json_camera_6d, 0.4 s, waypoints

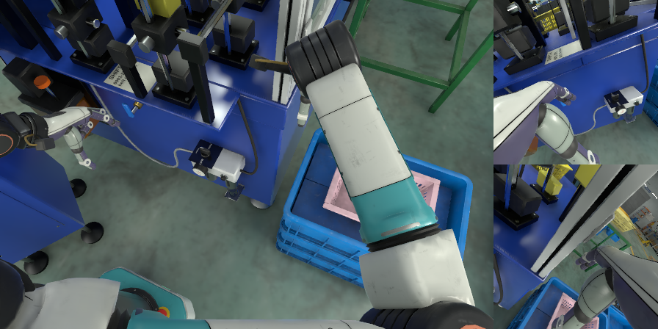R 124 -128 591, 2 45 89, 41 -82 40, 93, tips 15 -10 122, 24 103 119, 6 105 123, -9 32 78, -18 32 71. L -325 -49 708, 32 49 81, -26 87 -42, 93, tips 15 10 122, 24 -103 119, 6 -105 123, -9 -32 79, -19 -32 71. Camera 1271, -2 -45 -89
{"right": {"position": [0.124, -0.128, 0.591], "rotation": [-0.913, -0.354, 0.201, 0.406, -0.819, 0.405], "gripper": 0.093, "thumb": [0.015, -0.010, 0.122], "index": [0.024, 0.103, 0.119], "middle": [0.006, 0.105, 0.123], "ring": [-0.009, 0.032, 0.078], "little": [-0.018, 0.032, 0.071]}, "left": {"position": [-0.325, -0.049, 0.708], "rotation": [0.910, 0.076, -0.408, -0.263, 0.867, -0.425], "gripper": 0.093, "thumb": [0.015, 0.010, 0.122], "index": [0.024, -0.103, 0.119], "middle": [0.006, -0.105, 0.123], "ring": [-0.009, -0.032, 0.079], "little": [-0.019, -0.032, 0.071]}}

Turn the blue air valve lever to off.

{"right": {"position": [0.123, -0.128, 0.591], "rotation": [-0.913, -0.354, 0.201, 0.407, -0.819, 0.405], "gripper": 0.093, "thumb": [0.015, -0.010, 0.122], "index": [0.024, 0.103, 0.119], "middle": [0.005, 0.105, 0.123], "ring": [-0.009, 0.032, 0.078], "little": [-0.018, 0.032, 0.071]}, "left": {"position": [-0.336, -0.043, 0.747], "rotation": [0.741, -0.141, -0.656, -0.077, 0.953, -0.292], "gripper": 0.093, "thumb": [0.015, 0.010, 0.122], "index": [0.023, -0.103, 0.119], "middle": [0.006, -0.105, 0.123], "ring": [-0.009, -0.031, 0.079], "little": [-0.018, -0.032, 0.071]}}
